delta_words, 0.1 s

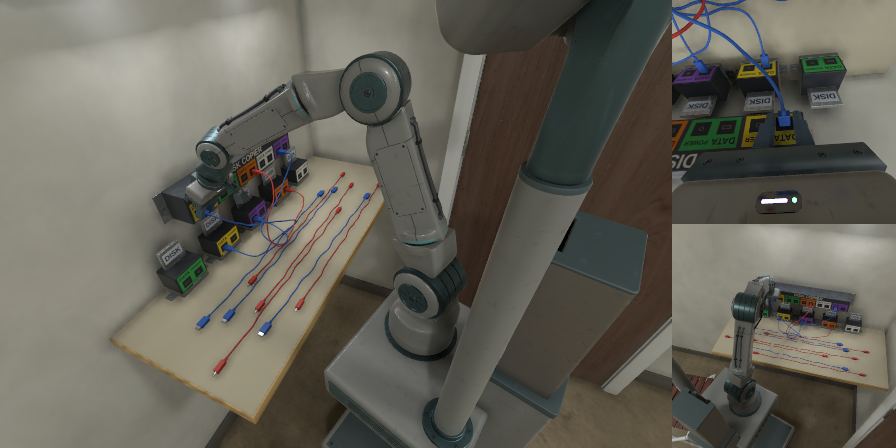R -357 475 669, -45 86 22, -42 1 -91, 25. Base. Camera 676, -3 62 78, 100 4 0

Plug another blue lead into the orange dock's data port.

R right 2 up 3 near 1 tipaway 0 open 6 B500500500
